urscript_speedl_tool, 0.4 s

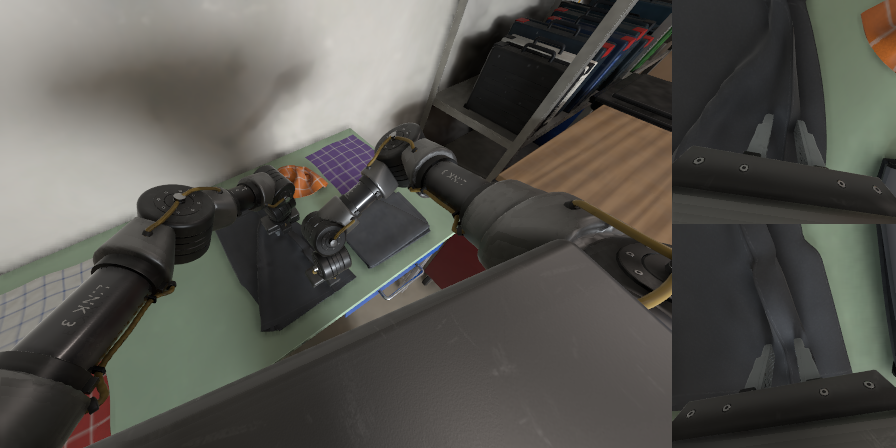R -40 698 282, -14 97 22, 83 -1 56, 29. L -188 698 449, -15 96 22, 83 0 56, 31. Base. Head -22 56. Camera 1517, 0 83 56, 100 0 0

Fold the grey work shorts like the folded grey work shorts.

speedl(in_tool([0.002, 0.000, -0.002, 0.00, 0.01, 0.00]), a=5) # right
rq_move(200) # right
speedl(in_tool([0.000, 0.000, 0.000, 0.01, 0.00, 0.00]), a=5) # left
rq_move(200) # left
set_base([0.000, 0.000, 0.000])
set_head([0.00, 0.00])
